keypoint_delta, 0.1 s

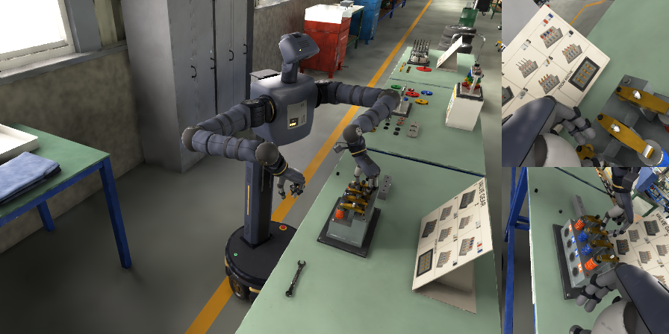R 152 736 1015, 0 100 0, 91 0 42, 24, tips 15 27 124, 23 66 126, 7 66 126, -10 40 66, -21 39 59. L 457 793 1139, 0 100 0, -61 0 79, 22, tips 20 -29 124, 24 -66 126, 6 -67 125, -10 -40 66, -21 -39 59. Base. Camera 1823, 1 53 85, 100 -3 0

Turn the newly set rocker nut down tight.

R501500500504499503496499499t500500500i500500500m500500500r500500500l500501500 L504500507497500504503500497t499505501i500499500m500499500r500500500l500500500 B500500500
